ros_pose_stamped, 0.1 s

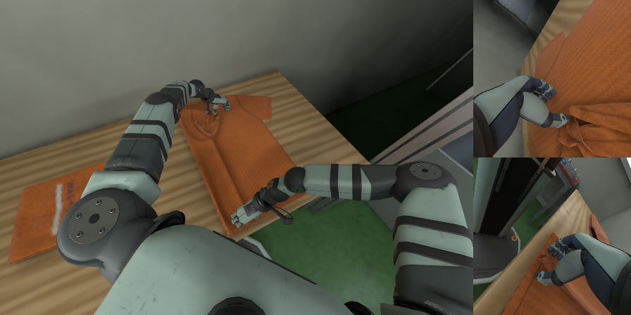R 236 46 21, -1 0 -100, -75 66 1, 44, tips 13 11 104, 18 68 105, 3 68 105, -10 68 102. L 657 367 34, 4 6 -100, -83 56 0, 45, tips 13 -11 105, 18 -68 105, 4 -68 105, -11 -68 102. Base. Head 25 60. Camera 116 30 677, 45 21 -87, 42 -91 0
right_pose: {position: {x: 0.2365, y: 0.0463, z: 0.0207}, orientation: {x: 0.414, y: -0.910, z: -0.002, w: 0.004}}
right_gripper: {position: 0.0441}
right_thumb: {thumb_x: 0.0127, thumb_y: 0.0109, thumb_z: 0.1043}
right_index: {index_x: 0.0175, index_y: 0.0675, index_z: 0.1053}
right_middle: {middle_x: 0.0030, middle_y: 0.0678, middle_z: 0.1053}
right_ring: {ring_x: -0.0101, ring_y: 0.0681, ring_z: 0.1022}
left_pose: {position: {x: 0.6569, y: 0.3670, z: 0.0341}, orientation: {x: -0.470, y: 0.882, z: 0.017, w: 0.033}}
left_gripper: {position: 0.0445}
left_thumb: {thumb_x: 0.0126, thumb_y: -0.0107, thumb_z: 0.1048}
left_index: {index_x: 0.0177, index_y: -0.0677, index_z: 0.1052}
left_middle: {middle_x: 0.0036, middle_y: -0.0679, middle_z: 0.1055}
left_ring: {ring_x: -0.0106, ring_y: -0.0676, ring_z: 0.1017}
base: {forward: 0.0000, left: 0.0000, turn_left: 0.000}
head: {pan: 0.435, tilt: 1.047}

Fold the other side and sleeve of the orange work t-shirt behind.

right_pose: {position: {x: 0.2357, y: 0.0452, z: 0.0188}, orientation: {x: 0.413, y: -0.911, z: -0.002, w: 0.004}}
right_gripper: {position: 0.0446}
right_thumb: {thumb_x: 0.0128, thumb_y: 0.0103, thumb_z: 0.1047}
right_index: {index_x: 0.0175, index_y: 0.0683, index_z: 0.1057}
right_middle: {middle_x: 0.0030, middle_y: 0.0682, middle_z: 0.1046}
right_ring: {ring_x: -0.0101, ring_y: 0.0682, ring_z: 0.1021}
left_pose: {position: {x: 0.6521, y: 0.3677, z: 0.0472}, orientation: {x: -0.469, y: 0.882, z: 0.017, w: 0.033}}
left_gripper: {position: 0.0446}
left_thumb: {thumb_x: 0.0127, thumb_y: -0.0108, thumb_z: 0.1048}
left_index: {index_x: 0.0176, index_y: -0.0682, index_z: 0.1058}
left_middle: {middle_x: 0.0037, middle_y: -0.0680, middle_z: 0.1054}
left_ring: {ring_x: -0.0106, ring_y: -0.0677, ring_z: 0.1016}
base: {forward: 0.0001, left: 0.0001, turn_left: 0.000}
